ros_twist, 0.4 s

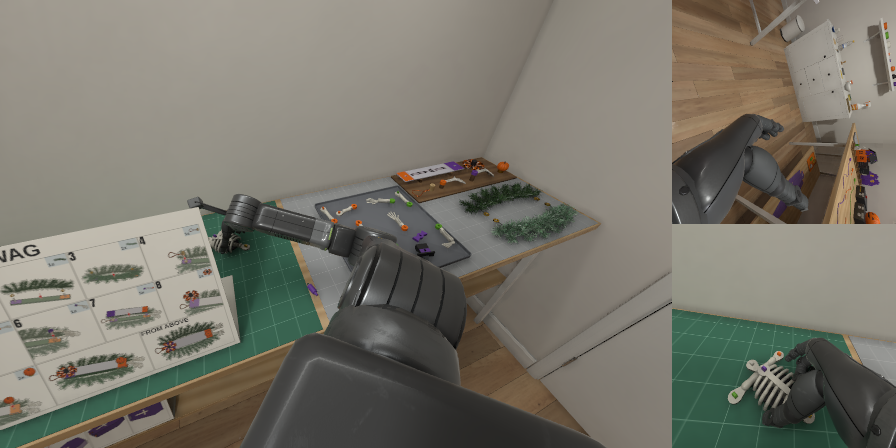R 512 -459 30, 40 21 -89, 48 -88 1, 58, tips 15 -3 125, 15 96 125, 6 43 74, -10 40 66, -22 39 59. L 403 609 102, 100 0 -6, 4 -82 57, 96, tips 15 12 123, 21 -106 124, 4 -106 125, -13 -107 122, -28 -104 102. Base. Head -69 41. Camera 31 -79 555, 25 -70 -66, -93 -36 2

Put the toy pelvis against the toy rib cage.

right_twist: {linear: {x: 0.001, y: 0.001, z: 0.049}, angular: {x: 0.00, y: 0.00, z: 0.00}}
right_gripper: {position: 0.058}
right_thumb: {thumb_x: 0.000, thumb_y: 0.000, thumb_z: 0.000}
right_index: {index_x: 0.000, index_y: 0.000, index_z: 0.000}
right_middle: {middle_x: 0.000, middle_y: 0.000, middle_z: 0.000}
right_ring: {ring_x: 0.000, ring_y: 0.000, ring_z: 0.000}
right_little: {little_x: 0.000, little_y: 0.000, little_z: 0.000}
left_twist: {linear: {x: 0.000, y: -0.001, z: 0.000}, angular: {x: 0.00, y: 0.00, z: 0.00}}
left_gripper: {position: 0.096}
left_thumb: {thumb_x: 0.000, thumb_y: 0.000, thumb_z: 0.000}
left_index: {index_x: 0.000, index_y: 0.000, index_z: 0.000}
left_middle: {middle_x: 0.000, middle_y: 0.000, middle_z: 0.000}
left_ring: {ring_x: 0.000, ring_y: 0.000, ring_z: 0.000}
left_little: {little_x: 0.000, little_y: 0.000, little_z: 0.000}
cmd_vel: {linear: {x: 0.000, y: 0.000}, angular: {z: 0.000}}
head: {pan: 0.00, tilt: 0.00}
